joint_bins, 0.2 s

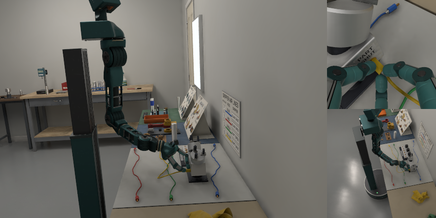R joints 52 -15 90 -91 40 -129, 383 -236 69, 56 -45 -70, -82 -23 -52, 10, tips 0 -19 153, 10 6 149, -9 5 149. Torso joints 798. Base. Camera 158 -1512 646, 11 97 -20, 99 -12 -6

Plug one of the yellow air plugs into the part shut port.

134 125 130 128 134 127 0 128 128 128 128 128 128 128 128 128 128 128 128 128
